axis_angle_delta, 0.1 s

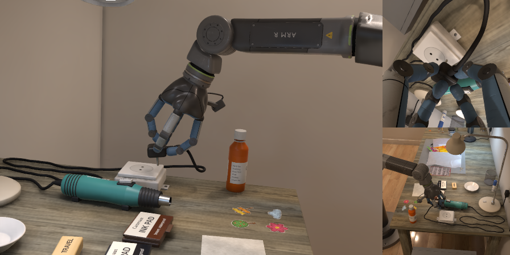R 653 -395 856, 41 -2 -91, 1 100 -2, 31, tips 0 -26 146, 22 4 144, -2 22 144, -7 0 136. Camera 494 491 1116, 11 -97 -24, -99 -13 6

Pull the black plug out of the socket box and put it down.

position: -2.3 1.2 -0.4; rotation: 0.01 0.14 0.99 10.9; gripper: 1.6; thumb: 0.0 1.9 -0.9; index: -2.2 -0.4 -1.2; middle: 0.2 -2.1 -1.1; ring: 0.5 0.0 -0.2
